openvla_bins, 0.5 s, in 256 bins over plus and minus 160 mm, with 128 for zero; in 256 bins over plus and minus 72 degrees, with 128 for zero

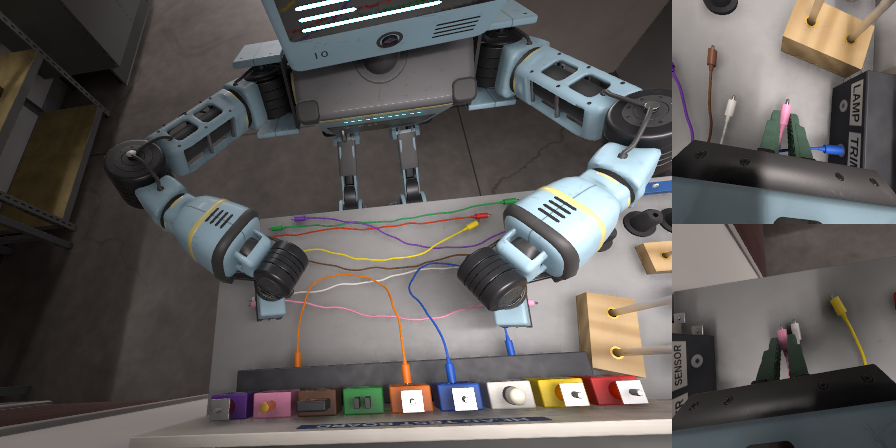R -164 170 707, -35 46 81, -16 -89 44, 12. L 355 149 624, 62 33 71, -5 92 -39, 12. Base. Camera 734, -14 -40 -91

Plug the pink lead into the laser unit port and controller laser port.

132 92 102 121 117 97 0 102 50 133 128 136 155 0 128 128 128
